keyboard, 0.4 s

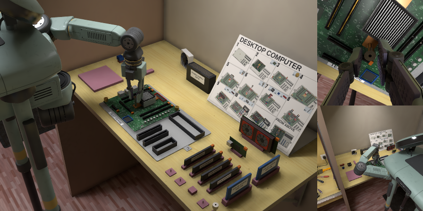R -90 835 1192, 1 100 0, 94 -1 -33, 24. Base. Camera 1761, 0 60 80, 100 0 0

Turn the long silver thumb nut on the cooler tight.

> q51
